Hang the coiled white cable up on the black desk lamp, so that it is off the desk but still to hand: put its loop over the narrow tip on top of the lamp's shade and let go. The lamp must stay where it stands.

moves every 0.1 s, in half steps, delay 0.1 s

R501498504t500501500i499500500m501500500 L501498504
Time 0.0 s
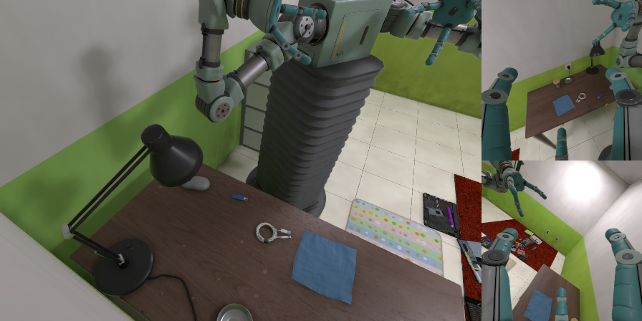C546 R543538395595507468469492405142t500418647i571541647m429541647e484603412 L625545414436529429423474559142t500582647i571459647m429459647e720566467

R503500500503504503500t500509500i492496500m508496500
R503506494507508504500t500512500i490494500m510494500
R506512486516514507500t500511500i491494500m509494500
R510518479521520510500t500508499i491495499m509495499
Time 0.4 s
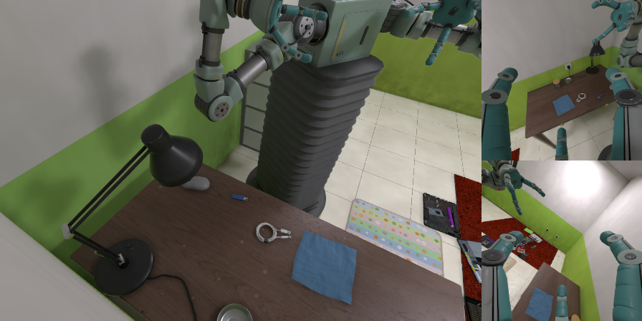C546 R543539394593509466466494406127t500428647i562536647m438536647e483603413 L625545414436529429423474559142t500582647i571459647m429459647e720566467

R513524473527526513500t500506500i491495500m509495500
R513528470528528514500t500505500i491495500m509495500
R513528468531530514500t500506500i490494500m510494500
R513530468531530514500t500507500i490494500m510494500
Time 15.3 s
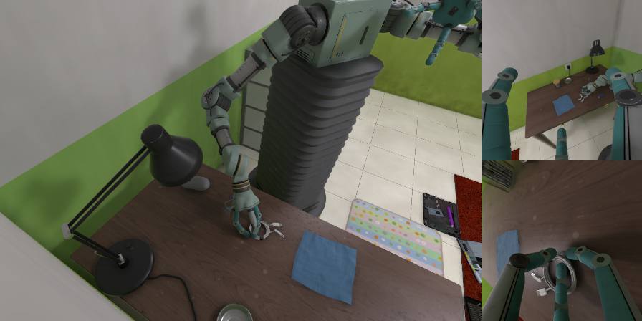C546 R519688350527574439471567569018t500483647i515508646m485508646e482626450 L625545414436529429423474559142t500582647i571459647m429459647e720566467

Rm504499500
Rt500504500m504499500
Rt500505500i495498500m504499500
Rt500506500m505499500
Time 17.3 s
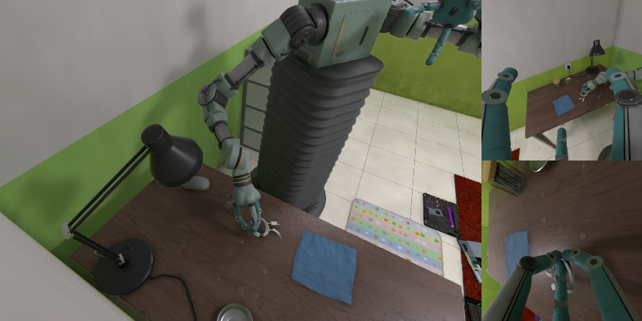C546 R519679350526574439471567568006t500492647i509505648m488506648e479622451 L625545414436529429423474559142t500582647i571459647m429459647e720566467

R501444501
R500464503
hold
hold
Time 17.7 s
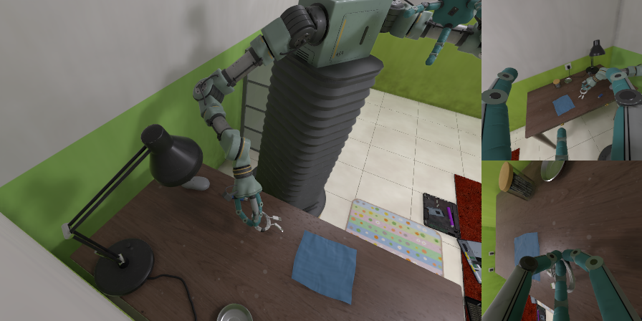C546 R519670350526575439471567569006t500491647i509505648m488506648e475618450 L625545414436529429423474559142t500582647i571459647m429459647e720566467

hold
hold
hold
hold
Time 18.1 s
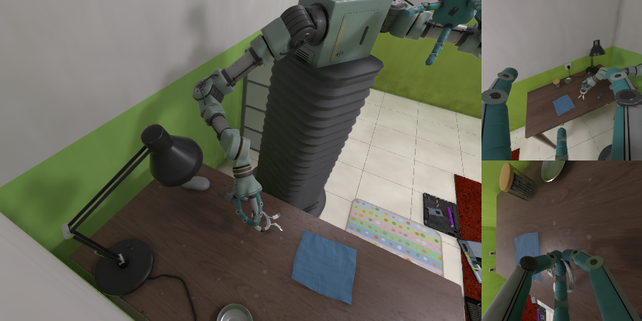C546 R519670350526574439471567568006t500491647i509505648m488506648e475617450 L625545414436529429423474559142t500582647i571459647m429459647e720566467

hold
hold
hold
hold
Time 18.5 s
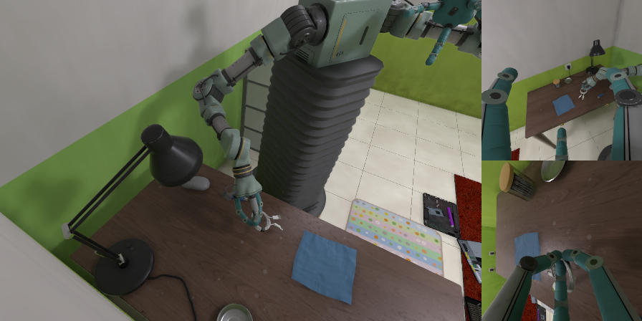C546 R519670350526574439471567568006t500491647i509505648m488506648e475617450 L625545414436529429423474559142t500582647i571459647m429459647e720566467

hold
hold
hold
hold
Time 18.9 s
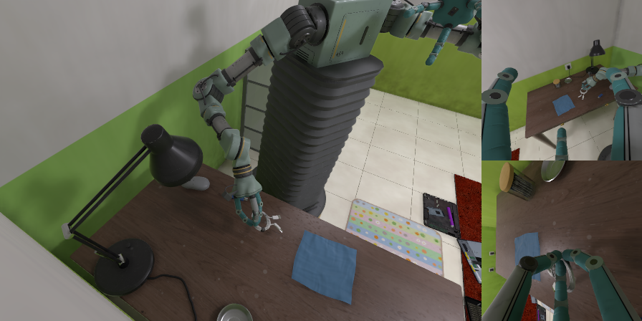C546 R519670350526574439471567568006t500491647i509505648m488506648e475617450 L625545414436529429423474559142t500582647i571459647m429459647e720566467

hold
hold
hold
hold
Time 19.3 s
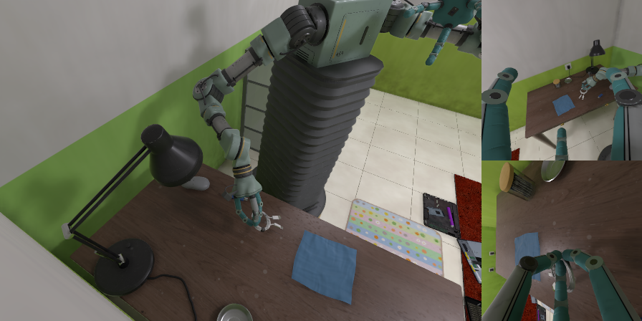C546 R519670350526574439471567568006t500491647i509505648m488506648e475617450 L625545414436529429423474559142t500582647i571459647m429459647e720566467

hold
hold
hold
hold
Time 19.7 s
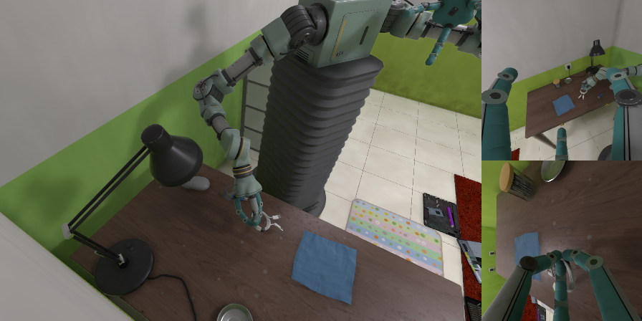C546 R519670350526574439471567568006t500491647i509505648m488506648e475617450 L625545414436529429423474559142t500582647i571459647m429459647e720566467

hold
hold
hold
hold
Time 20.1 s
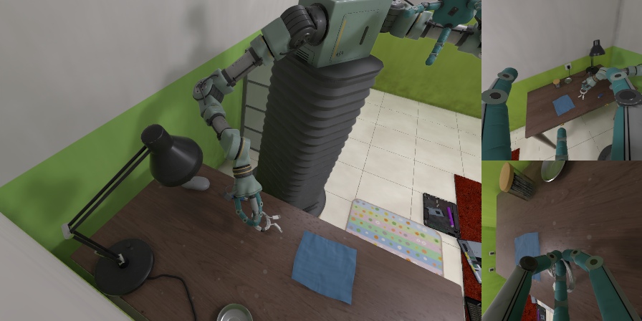C546 R519670350526574439471567568006t500491647i509505648m488506648e475617450 L625545414436529429423474559142t500582647i571459647m429459647e720566467

hold
hold
hold
hold
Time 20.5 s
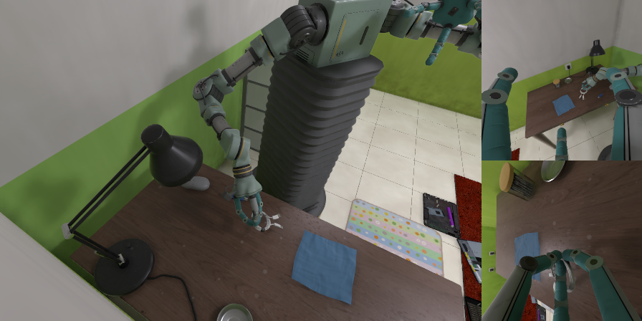C546 R519670350526574439471567568006t500491647i509505648m488506648e475617450 L625545414436529429423474559142t500582647i571459647m429459647e720566467

hold
hold
hold
hold
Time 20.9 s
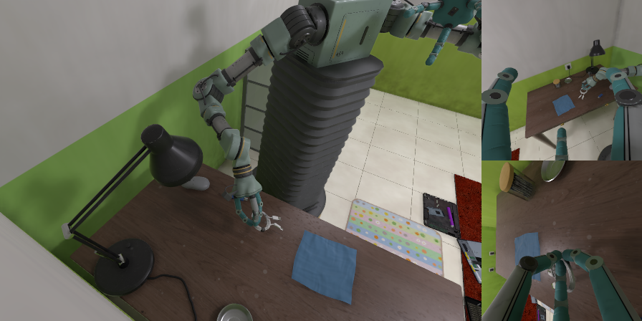C546 R519670350526574439471567568006t500491647i509505648m488506648e475617450 L625545414436529429423474559142t500582647i571459647m429459647e720566467

hold
hold
hold
hold
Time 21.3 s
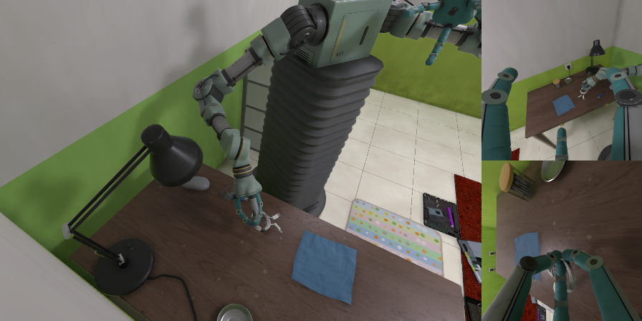C546 R519670350526574439471567568006t500491647i509505648m488506648e475617450 L625545414436529429423474559142t500582647i571459647m429459647e720566467

hold
hold
hold
hold
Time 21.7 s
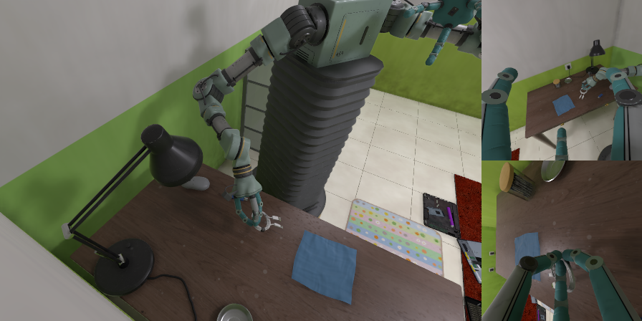C546 R519670350526574439471567568006t500491647i509505648m488506648e475617450 L625545414436529429423474559142t500582647i571459647m429459647e720566467

hold
hold
hold
hold
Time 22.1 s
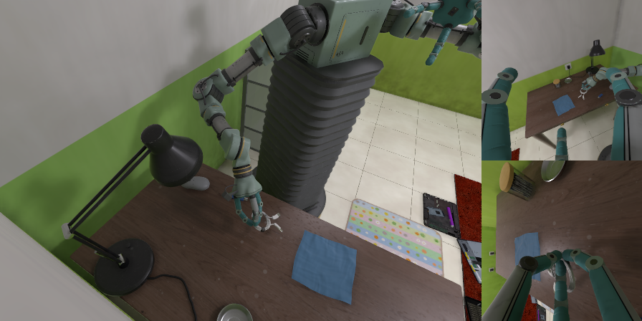C546 R519670350526574439471567568006t500491647i509505648m488506648e475617450 L625545414436529429423474559142t500582647i571459647m429459647e720566467

hold
hold
hold
hold
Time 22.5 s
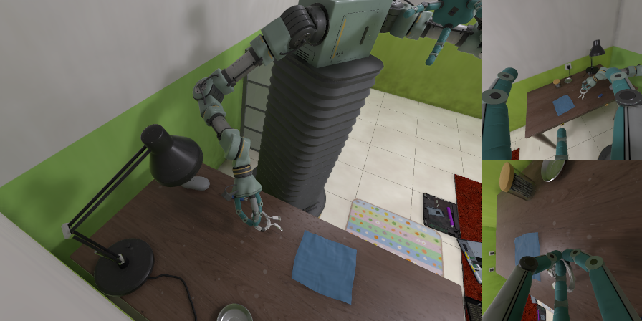C546 R519670350526574439471567568006t500491647i509505648m488506648e475617450 L625545414436529429423474559142t500582647i571459647m429459647e720566467

hold
hold
hold
hold
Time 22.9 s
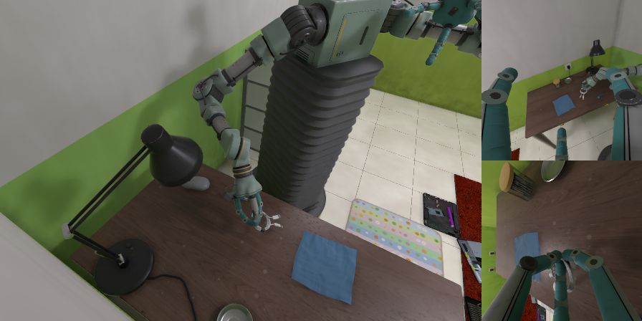C546 R519670350526574439471567568006t500491647i509505648m488506648e475617450 L625545414436529429423474559142t500582647i571459647m429459647e720566467

hold
hold
hold
hold
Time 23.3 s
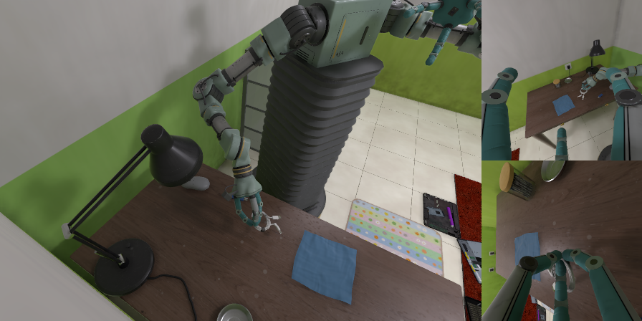C546 R519670350526574439471567568006t500491647i509505648m488506648e475617450 L625545414436529429423474559142t500582647i571459647m429459647e720566467

hold
hold
hold
hold
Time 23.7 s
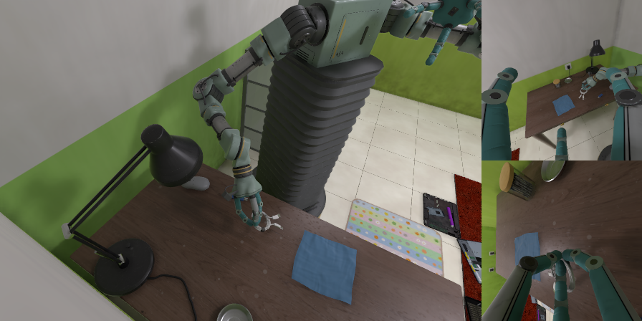C546 R519670350526574439471567568006t500491647i509505648m488506648e475617450 L625545414436529429423474559142t500582647i571459647m429459647e720566467

hold
hold
hold
hold
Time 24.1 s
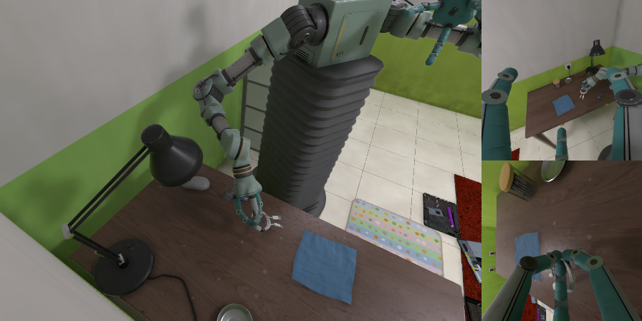C546 R519670350526574439471567568006t500491647i509505648m488506648e475617450 L625545414436529429423474559142t500582647i571459647m429459647e720566467

hold
hold
hold
hold
